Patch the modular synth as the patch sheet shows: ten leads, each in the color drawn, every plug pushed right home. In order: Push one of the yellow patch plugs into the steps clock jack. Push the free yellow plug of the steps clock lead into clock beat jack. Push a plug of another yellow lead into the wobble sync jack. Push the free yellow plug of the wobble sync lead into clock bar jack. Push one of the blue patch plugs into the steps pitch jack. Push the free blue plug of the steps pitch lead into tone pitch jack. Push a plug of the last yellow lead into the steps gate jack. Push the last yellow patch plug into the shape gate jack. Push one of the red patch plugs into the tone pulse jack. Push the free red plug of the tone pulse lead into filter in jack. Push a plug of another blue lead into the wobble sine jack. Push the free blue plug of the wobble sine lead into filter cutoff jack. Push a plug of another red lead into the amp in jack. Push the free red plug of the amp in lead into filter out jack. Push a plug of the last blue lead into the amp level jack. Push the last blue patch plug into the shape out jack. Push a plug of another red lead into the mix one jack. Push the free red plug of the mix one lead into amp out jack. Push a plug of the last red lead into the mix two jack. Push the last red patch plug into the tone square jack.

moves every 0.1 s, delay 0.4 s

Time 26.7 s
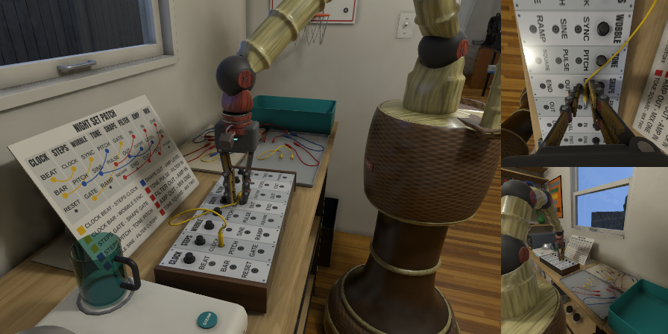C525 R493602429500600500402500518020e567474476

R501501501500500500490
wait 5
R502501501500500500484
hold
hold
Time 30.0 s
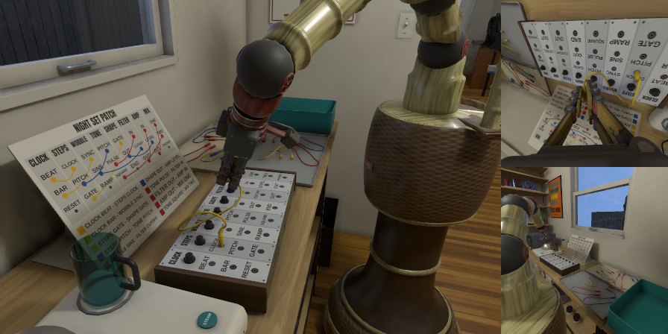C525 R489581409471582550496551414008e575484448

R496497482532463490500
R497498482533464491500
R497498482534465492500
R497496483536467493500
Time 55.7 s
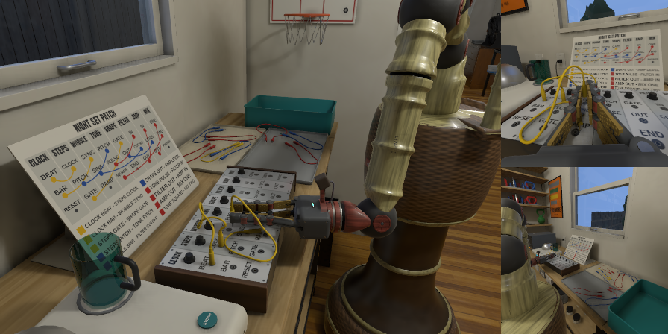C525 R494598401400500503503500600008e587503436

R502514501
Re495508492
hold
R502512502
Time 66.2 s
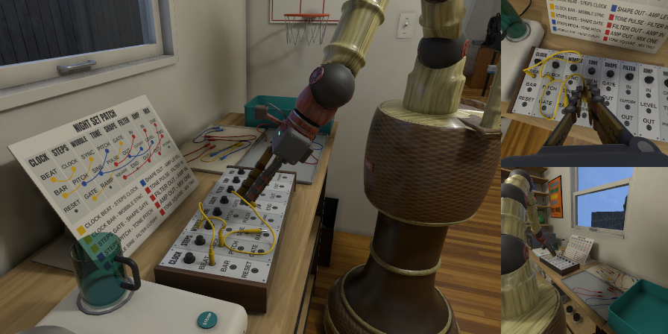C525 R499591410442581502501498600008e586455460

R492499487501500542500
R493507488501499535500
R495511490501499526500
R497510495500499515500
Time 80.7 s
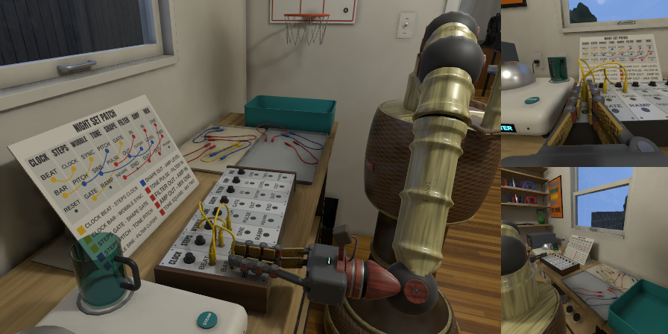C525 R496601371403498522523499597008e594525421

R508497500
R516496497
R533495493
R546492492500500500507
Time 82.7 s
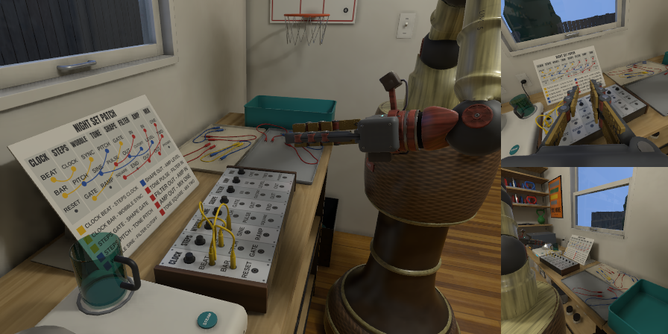C525 R524556408420526553558516580024e608463440

R505507570481531500500
R505507570482531501500
R505507569482531502500
R505507569483532504500
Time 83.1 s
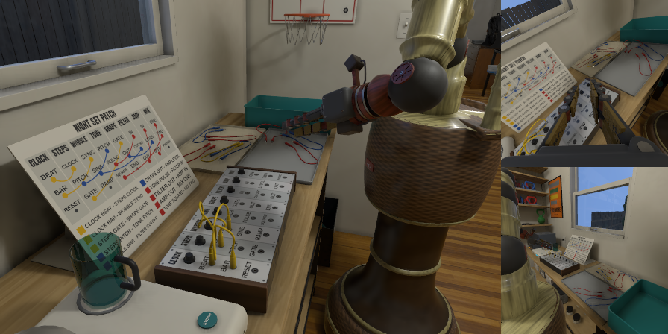C525 R525560439451550571587528540024e599451457

R506507569483533505500
R506507568484532506500
R505505567485532507500
R505506567486533507500
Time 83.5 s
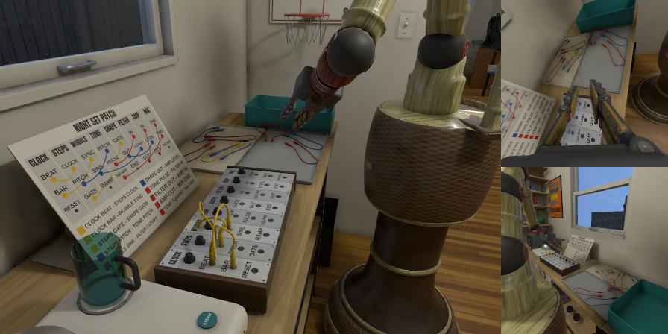C525 R526564467481568571594534492024e593443475

R505506567487534508500
R505507567488534509500
R504506567489534510500
R504506567490534510500
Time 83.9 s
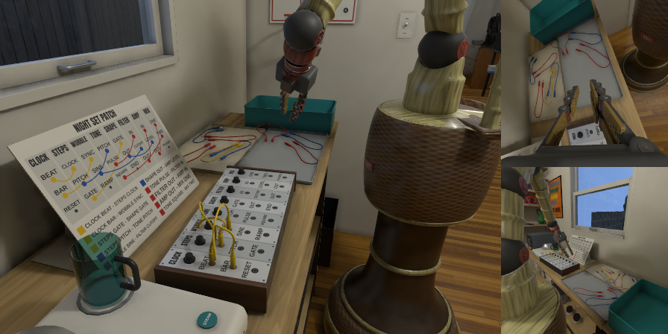C525 R527567495504582557576534444024e590436495

R504506567491535510500
R505506567492535511500
R504506567493535511500
R504506567494536511500
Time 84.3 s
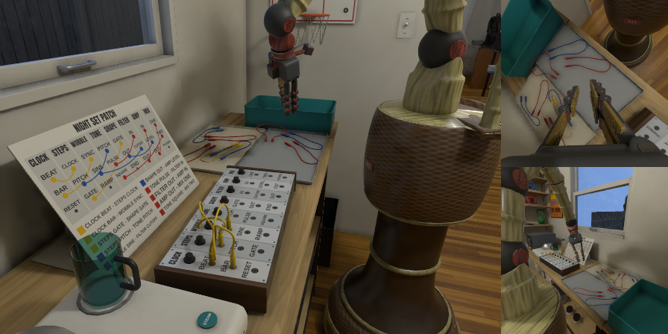C525 R528571522517592535535528410024e591433514

R503506567494536511500
R503507567495535511500
R503512565497531509500
R503520560498526507500
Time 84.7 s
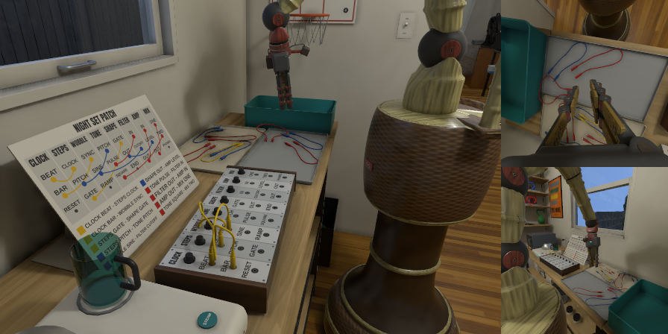C525 R529574550515598514483517403024e593433531

R502534546499520506500
R502546531500514504500
R501546513501507502500
R500537503
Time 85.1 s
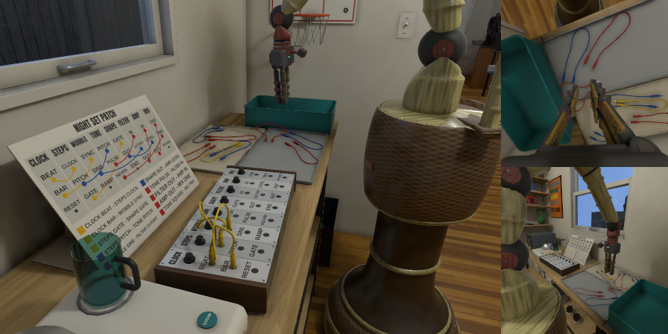C525 R529578574506600502442505419024e594435543

R501523497
R502513497
R501504498
hold
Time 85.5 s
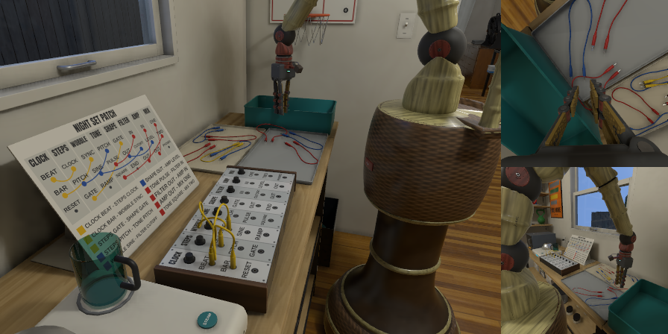C525 R530595589501600498425499434024e587444556

hold
hold
hold
R500498498
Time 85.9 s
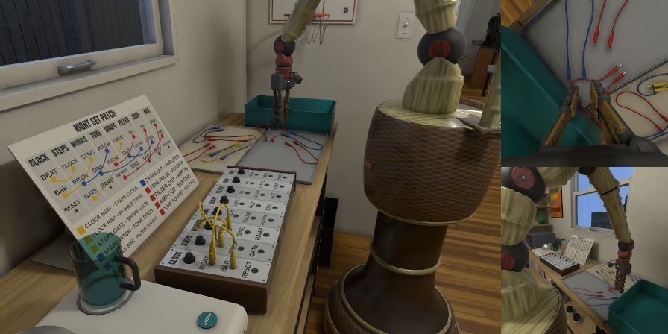C525 R530602589500600500425500433024e583448558

R500498497
hold
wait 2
R505503495
R509508491
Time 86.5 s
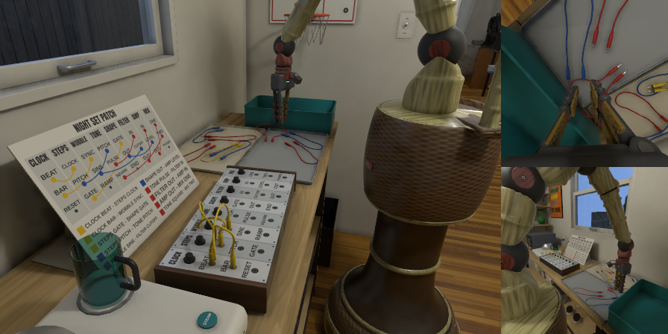C525 R529602588500600500425500433024e583448557

R515518486500498501500
R517524484
R515526486500498500500
R509522492
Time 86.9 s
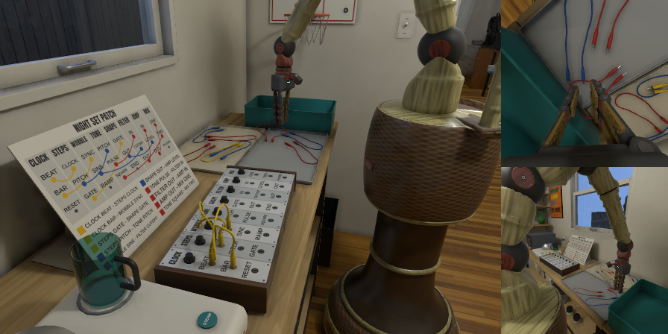C525 R530603587500600500425500433024e583448557

R504515497
R501507499
R501501499
R501501499500500501476
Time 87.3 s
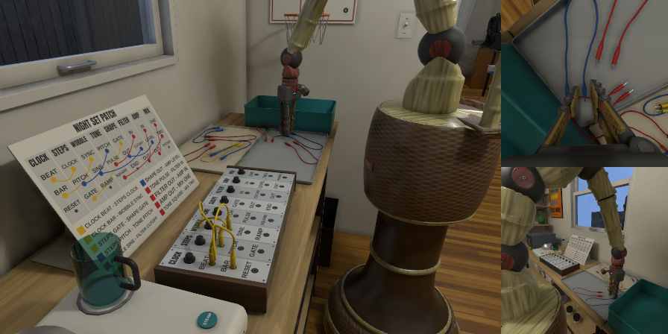C525 R536613582500600500427500431024e581451557

hold
hold
R501501499500500500500
hold
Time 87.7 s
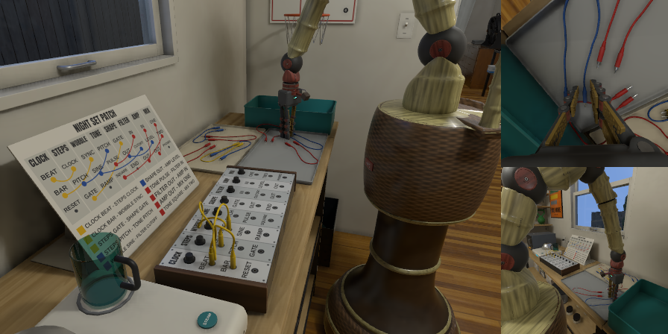C525 R536616582500600500427500431024e579454558

hold
hold
hold
hold
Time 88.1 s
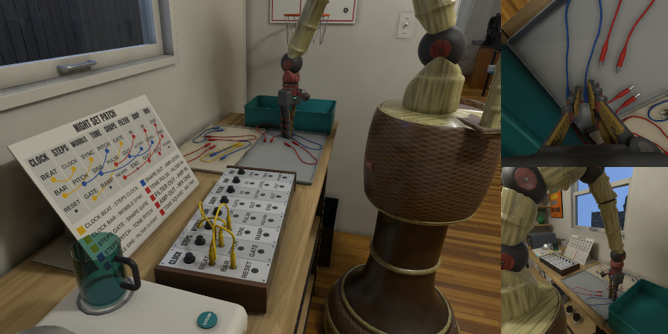C525 R536616582500600500427500431011e579454558

hold
hold
hold
R502490499
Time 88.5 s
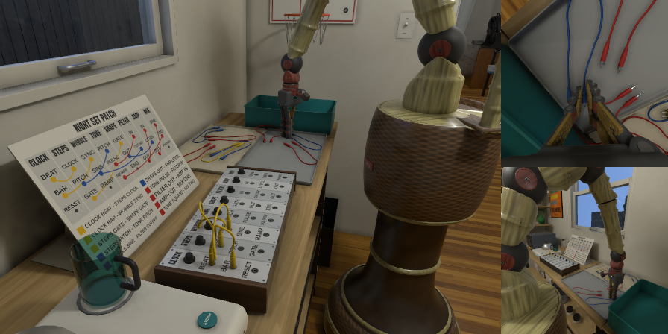C525 R536616582500600500427500431008e579454558

R502478499
R501457499
R501441499
R501430498500498500500
R501429497500496499500
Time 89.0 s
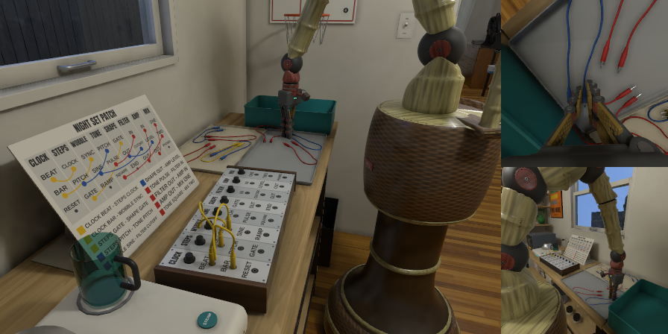C525 R536615582500600500427500431008e579453558

R500429497500492499500
R500429496500488498500
R500429495501484498500
R500429493501481498500
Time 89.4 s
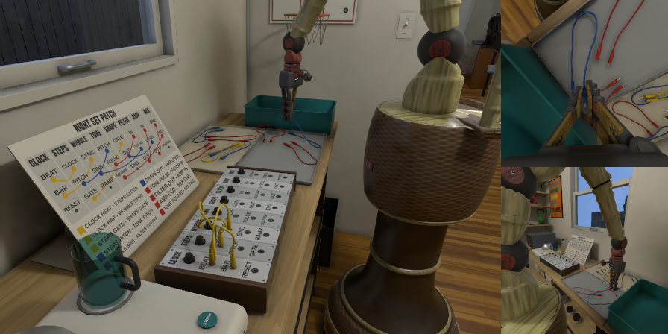C525 R536594581499600500428499431008e591440551

R500429492502477498500
R500430491502474498500
R500430489502471498500
R499430487502468497500
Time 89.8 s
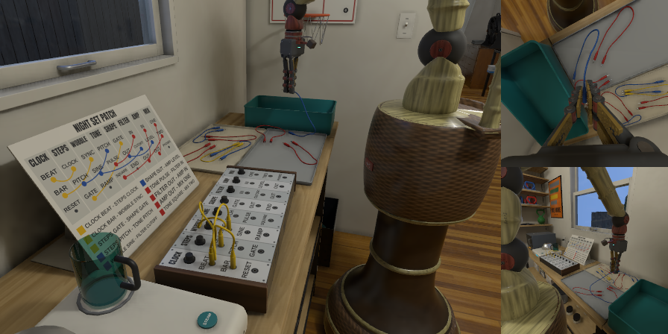C525 R536566580500600501440501420008e606428541

R499431484503465497500
R499435480504463497500
R498444474504462497500
R498453468505462496500
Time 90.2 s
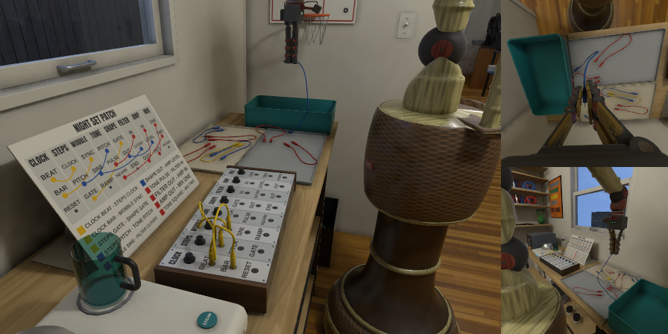C525 R536538577501600504471504404008e620421533

R497467462505462496500
R496479458505463496500
R496491454505463497500
R496496450506463497500
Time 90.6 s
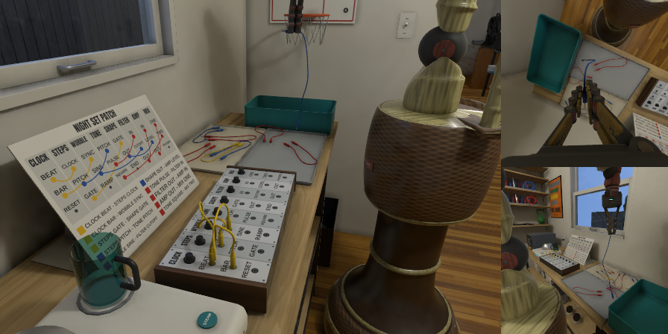C525 R535510567500599511528510405008e632417525

R496499444506463497500
R495499439507464497500
R494499435507464497500
R493499433508464497500
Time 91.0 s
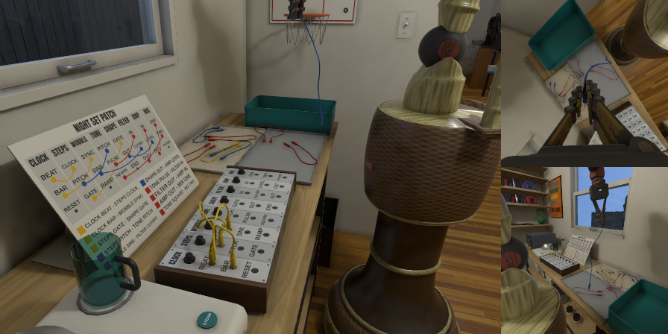C525 R534503552498598518568515428008e637417522

R493499433508464497500
R493499432509465497500
R494499432509467497500
R494499432509468497500
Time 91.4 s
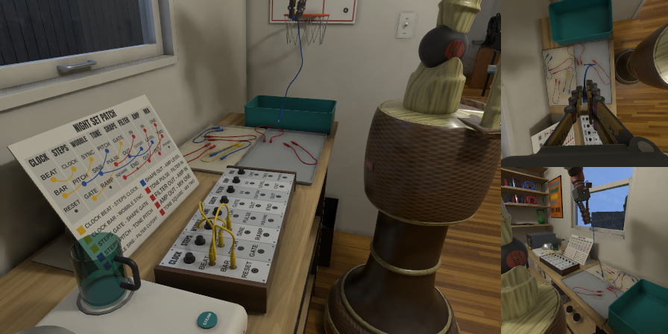C525 R532503527491596527595517474008e641417521

R493498434507472498500
R494499437506476498500
R495499444506479499500
R495499453505482499500
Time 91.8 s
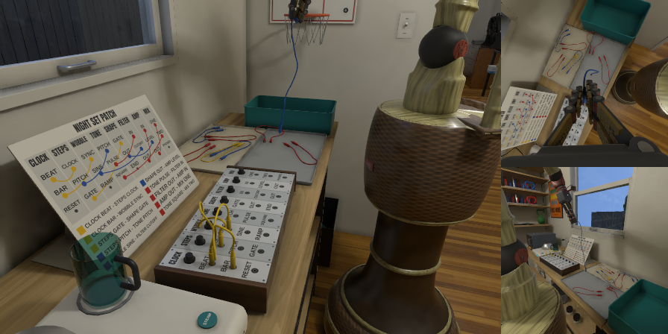C525 R530503499480592534596512524008e637417519

R496498461504485499500
R497498467503488500500
R498499471502491500500
R498499475501495500500
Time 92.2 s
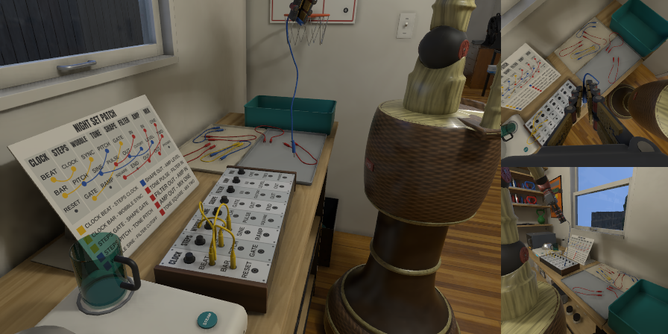C525 R527503473470589535581505558008e630418511

R499499483501497500500
R499498491
R501498498
hold
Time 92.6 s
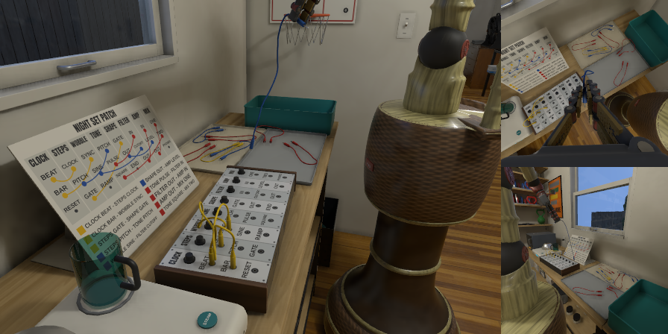C525 R526503457464587534570500572008e625419505

hold
hold
hold
hold
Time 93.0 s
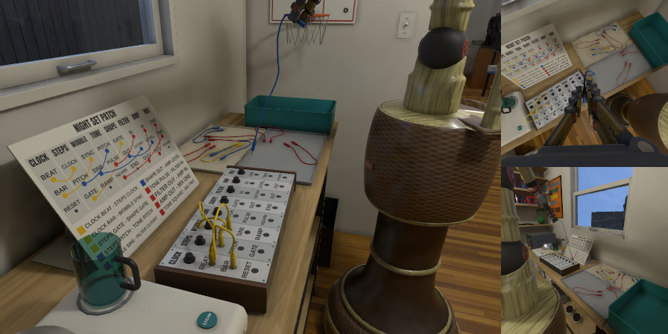C525 R526503452464587534568499574008e623420502

hold
R501498503
hold
hold
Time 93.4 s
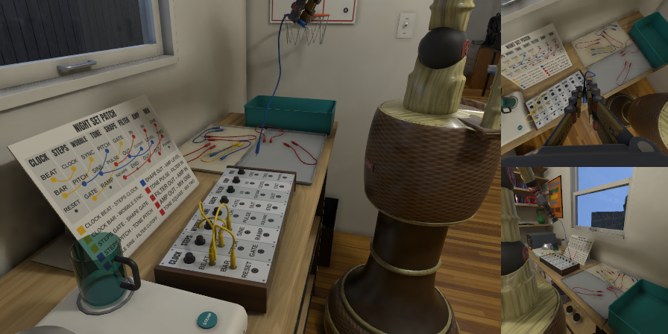C525 R526503452464587534568500574008e623420502

R502499502
hold
hold
hold
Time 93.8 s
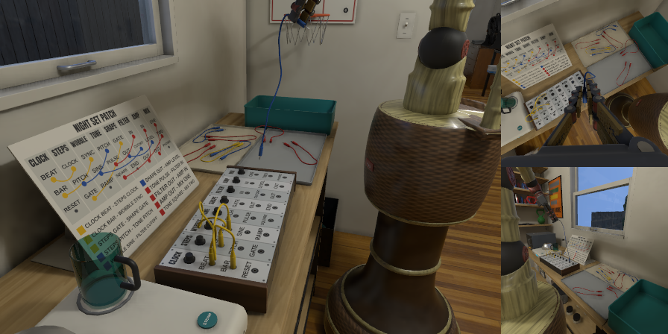C525 R526503452464587534568500574008e623420502

hold
hold
hold
hold
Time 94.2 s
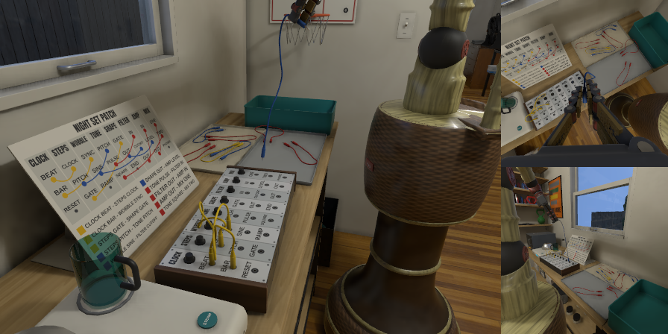C525 R526503453464587534568500574008e623420502

hold
hold
hold
hold
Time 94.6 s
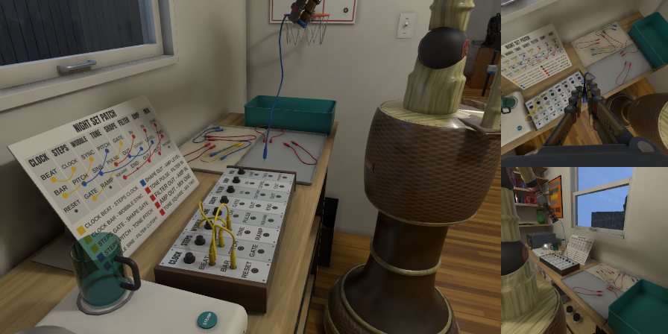C525 R526503453464587534568500574008e623420502

hold
hold
hold
hold
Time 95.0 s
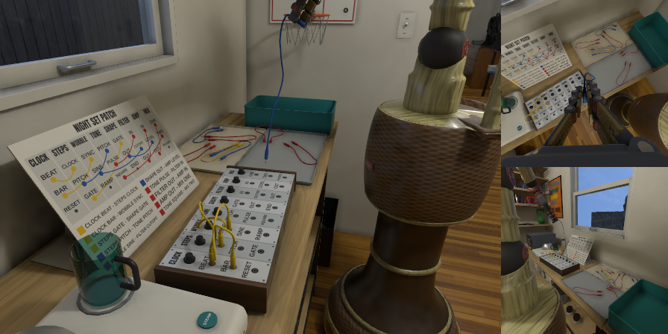C525 R526503453464587534568500574008e623420502

hold
hold
hold
hold
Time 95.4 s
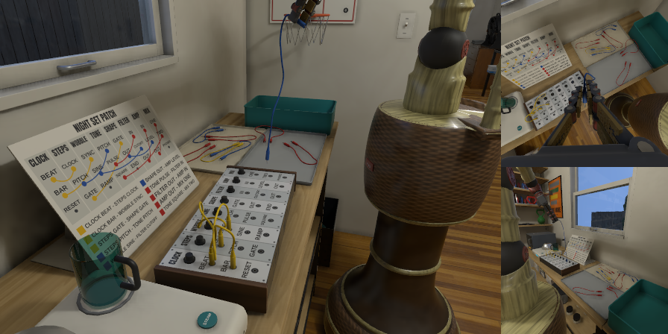C525 R526503453464587534568500574008e623420502

hold
hold
hold
hold
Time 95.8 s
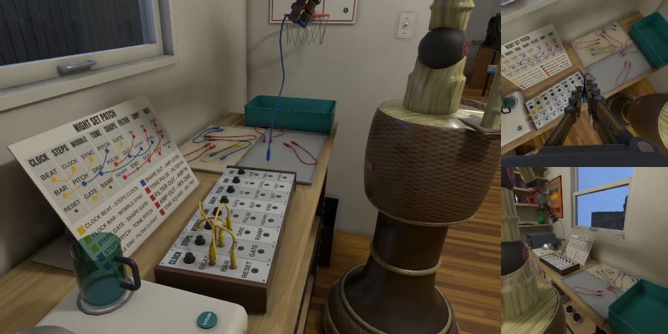C525 R526503453464587534568500574008e623420502

hold
hold
hold
hold
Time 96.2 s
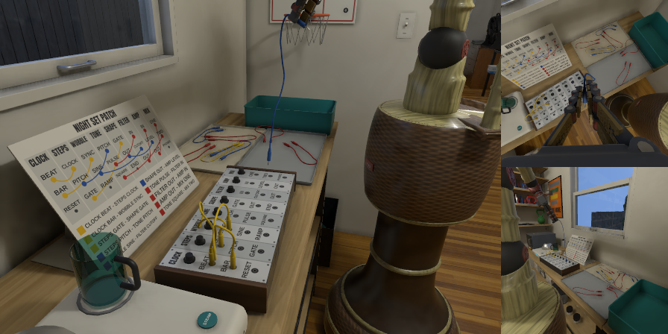C525 R526503453464587534568500574008e623420502

hold
hold
R501498501
R501501498
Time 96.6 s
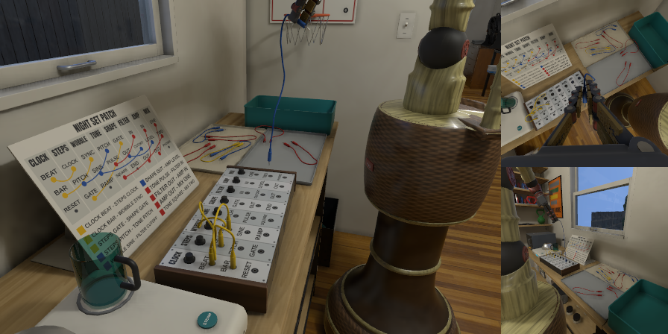C525 R526503453464587534568500574008e623420502

R502506493
R501517481
R499525468
R494529455500499502500
R489529448501497505500
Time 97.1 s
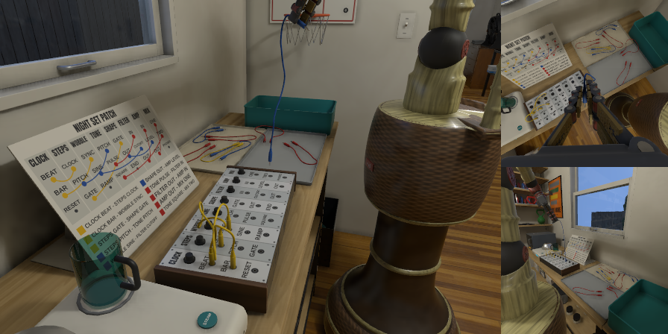C525 R526504452464587534568500574008e623420502

R487527445504493511500
R487527445507488517500
R487531449508484522500
R487538455508483524500
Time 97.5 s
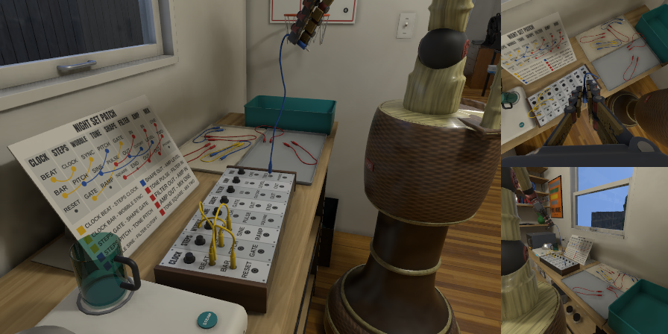C525 R523516434461585535567500574008e615426488

R487548468509483524500
R488555480509483524500
R488561491509483524500
R489561495509482524500
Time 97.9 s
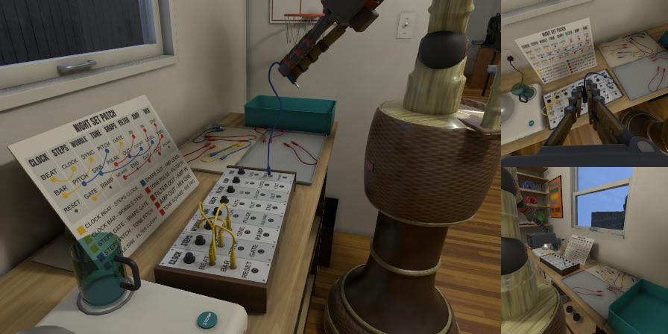C525 R518528414438570535554506584008e612433474

R487560490510482524500
R484557481510483523500
R480552471509484522500
R478547466507486519500
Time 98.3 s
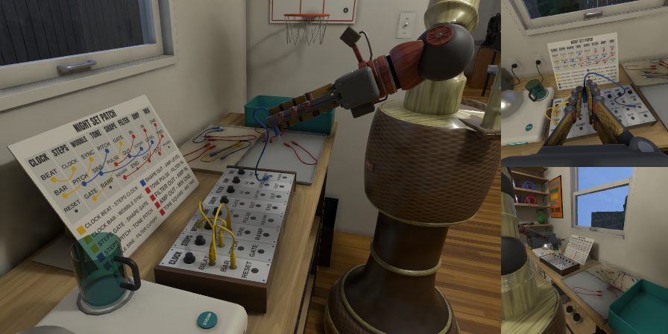C525 R513551406412541525531509595008e609447459

R479543467504490513500
R482539472502495506500
R489531483
R495522494
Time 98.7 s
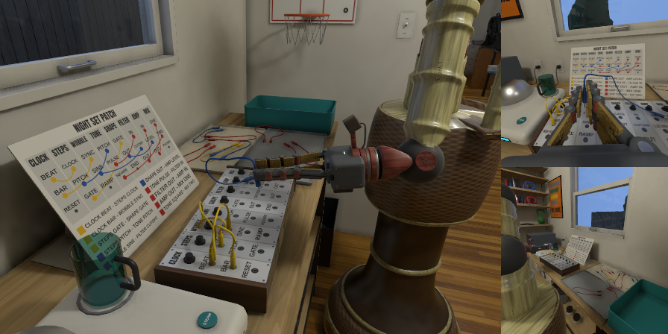C525 R504577394400506505505501600008e598482439

R499513501
R500506502
R500501501
hold
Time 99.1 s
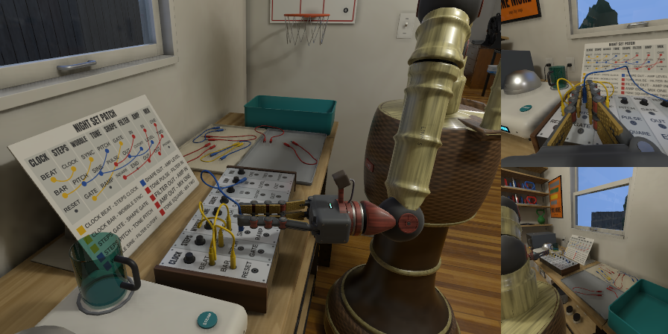C525 R499590385400500501501499600008e594498434

R501499501
hold
hold
R501500500501500500500
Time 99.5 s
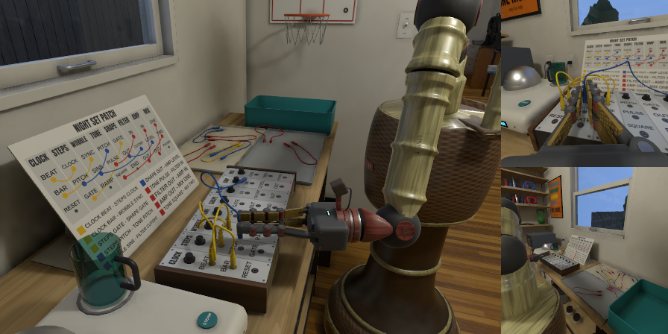C525 R499593386400501501501500600008e594502433

R501503500
R502504500501500501500
R501504501
R501504501
R501505501
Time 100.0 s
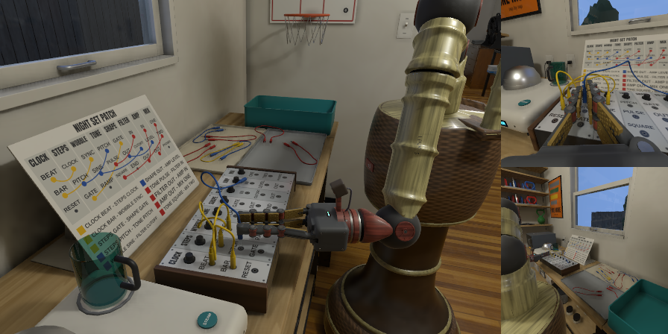C525 R499594385400501501501499600008e593502433

R501507501
R501508501
R501506501
hold
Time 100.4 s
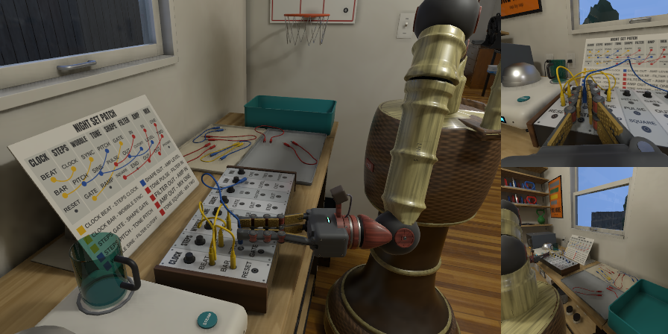C525 R499597385400500501501498600008e593506432

hold
R501507501
R501510501
R501513501
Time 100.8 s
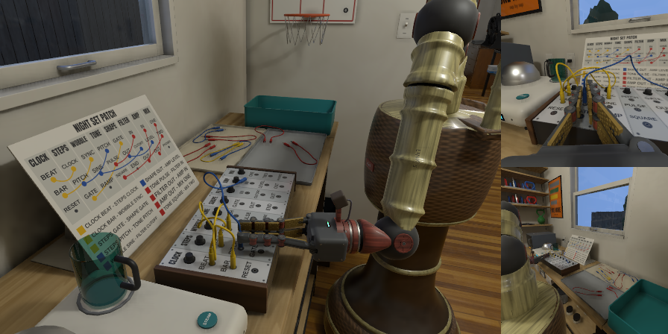C525 R499598385400499501501498600008e593508431

R501515501
R501512501
hold
hold
